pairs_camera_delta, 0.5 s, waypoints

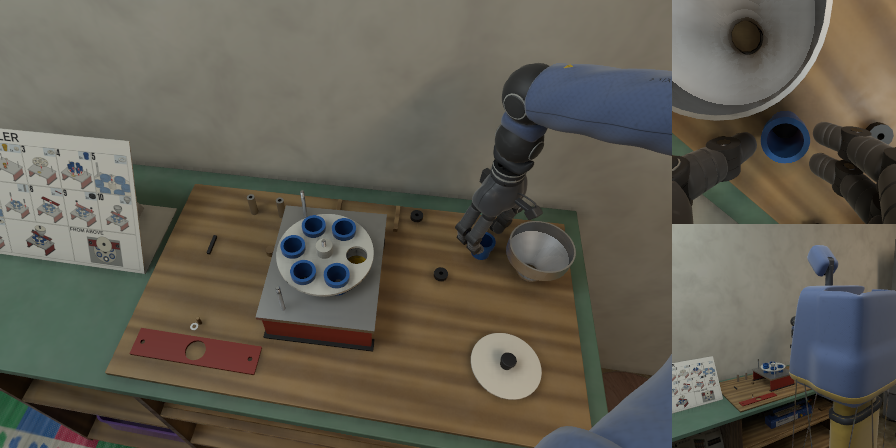R 317 21 1009, 4 61 79, -84 45 -30, 48, tips 0 -36 177, 15 35 178, -15 34 178. Camera 907, -4 -61 -79

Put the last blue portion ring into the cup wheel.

position x=+0 y=+11 z=+13 rotation rx=+0.1 ry=+0.0 rz=+0.0 grip=-1 thumb thumb_x=+0 thumb_y=+0 thumb_z=+0 index index_x=+0 index_y=+0 index_z=+0 middle middle_x=+0 middle_y=+0 middle_z=+0
